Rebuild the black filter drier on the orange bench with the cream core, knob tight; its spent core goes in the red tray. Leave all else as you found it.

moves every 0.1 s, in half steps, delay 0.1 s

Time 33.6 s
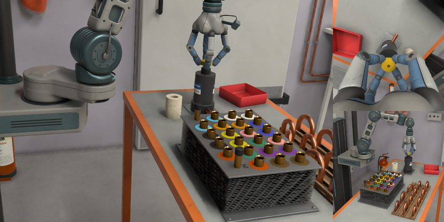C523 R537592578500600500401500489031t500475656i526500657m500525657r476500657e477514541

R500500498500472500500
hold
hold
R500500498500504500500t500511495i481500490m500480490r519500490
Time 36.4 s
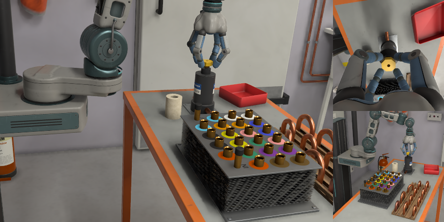C523 R537592578500600500574500433047t500467657i533500658m500533657r467500657e474511548

R500500500500612500500
R500500498500570500500
R498500500500526498500
hold
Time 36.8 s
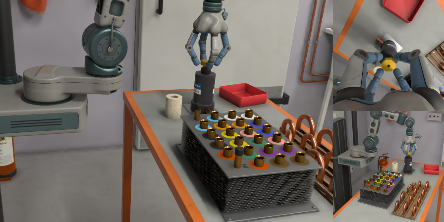C523 R537592578500600500519500402047t500467657i533500658m500533657r467500657e473511552

R500500500500500500500
hold
hold
R500500500500498500500t500504500i494500500m500495500r504500500
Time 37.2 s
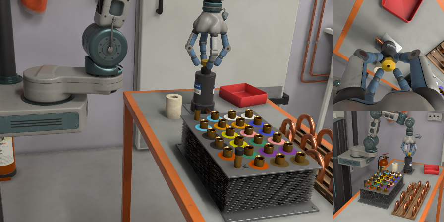C523 R537592578500600500519500402047t500467657i533500658m500533657r467500657e472511552

R500500500500496500500
R500500500500492500500t500504500r504500500
R500498500500484500500t500504500i494500499m500495500r504500500
R500498500500450500500t500504500i494500499m500495500r504500500
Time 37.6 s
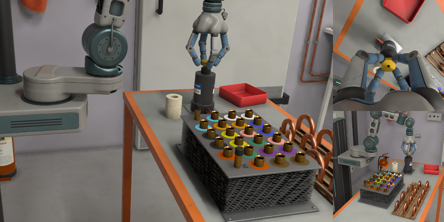C523 R537592578500600500523500403038t500471657i528500658m500528657r471500657e472511551

R500500500500412500500t500504500i497500500r504500500
R498500500500390500500t500501500m500499500r501500500
R498500500500386500500t500506497i489500495m500489495r510500496
R500502500500386500500t500513494i478500489m500479490r520500491
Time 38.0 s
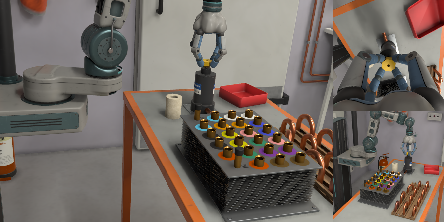C523 R537592578500600500576500435034t500473658i527500658m500527658r473500658e473511550

R500502500500388500500t500517491i471500484m500472485r526500486
R498500500500388500500t500516492i473500485
R498500500500386502500m500474486
R500500500500386502500
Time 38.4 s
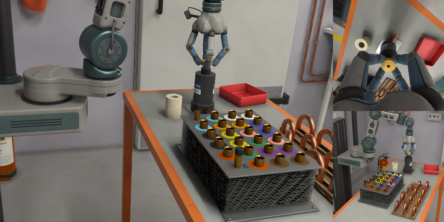C523 R537592578500600500598500522031t500475656i525500657m500525657r475500657e474511547

R500500500500388500500
R498500500500388500500e506504484
R498500500500386500500
R500500498500386500500
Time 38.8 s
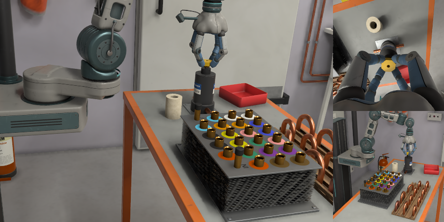C523 R537592578500600500559500580031t500475656i525500657m500525657r475500657e475512545

R500500500500388500500
R500500500500388500500
R500500500500386500500
R500500500498386500500
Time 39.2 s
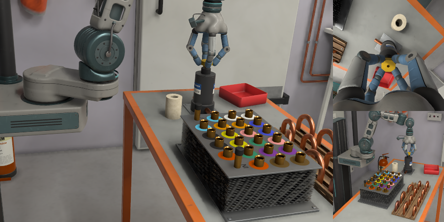C523 R537592578500600501471499596031t500475656i525500657m500525657r475500657e476513542

R500500500498388500500
R500500500500388500500
R500500498500386500500
R500500500500386500500
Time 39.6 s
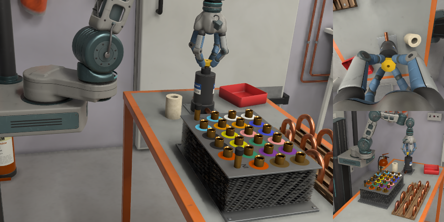C523 R537592578500600500410500544031t500475656i525500657m500525657r475500657e477514542

R500500500500392500500
R500496500500418500500
R500494500500448498500
R498496500500474498500
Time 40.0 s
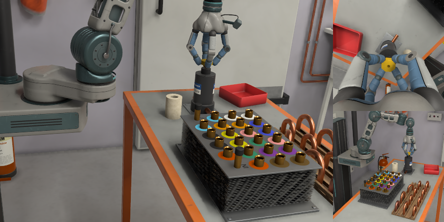C523 R537592578500600500401500489031t500475656i525500657m500525657r475500657e477514541

hold
Rt500513494i477500488m501477488r521500489
Rt500510496i481501491m501481491r517501492
Rm501481491
R502490500t500510496m501481491
